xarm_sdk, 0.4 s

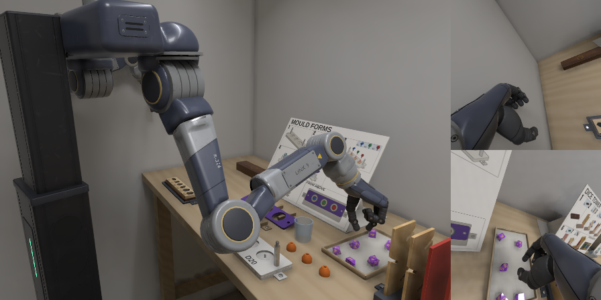R 445 -475 78, 0 0 -100, 71 -70 0, 6, tips 15 30 123, 16 59 124, 6 43 74, -10 40 66, -21 39 59. L 440 427 294, -1 -3 -100, -100 -10 1, 54, tips 15 -12 124, 21 -81 126, 4 -82 125, -13 -82 122, -23 -82 109. Base. Camera -293 -760 469, 66 70 -26, 73 -69 -1
right.set_servo_cartesian([445.2, -475.3, 78.0, -179.9, -0.1, 45.5])
right.set_gripper_position(57)
right.move_thumb(15.5, 30.0, 123.2)
right.move_index(15.9, 59.3, 123.9)
right.move_middle(5.7, 43.4, 73.6)
right.move_ring(-9.8, 40.1, 65.7)
right.move_little(-21.4, 39.1, 59.1)
left.set_servo_cartesian([439.7, 426.7, 293.9, 179.2, -1.5, -84.4])
left.set_gripper_position(482)
left.move_thumb(15.0, -12.0, 124.4)
left.move_index(21.2, -81.2, 125.6)
left.move_middle(4.2, -81.6, 125.0)
left.move_ring(-12.6, -81.6, 121.7)
left.move_little(-23.1, -81.6, 109.2)
base.move(0.0, 0.0, 0.0)

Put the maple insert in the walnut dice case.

right.set_servo_cartesian([444.6, -478.4, 69.8, -180.0, 0.0, 45.2])
right.set_gripper_position(86)
right.move_thumb(14.8, 28.9, 124.6)
right.move_index(15.3, 64.1, 125.1)
right.move_middle(6.7, 43.5, 74.2)
right.move_ring(-9.7, 40.5, 66.2)
right.move_little(-20.3, 39.1, 59.6)
left.set_servo_cartesian([451.0, 463.1, 323.3, 179.8, 0.1, -80.2])
left.set_gripper_position(484)
left.move_thumb(15.0, -12.1, 124.4)
left.move_index(21.2, -81.1, 125.6)
left.move_middle(4.3, -82.2, 125.0)
left.move_little(-28.3, -84.5, 109.3)
base.move(-0.4, -1.3, -0.2)
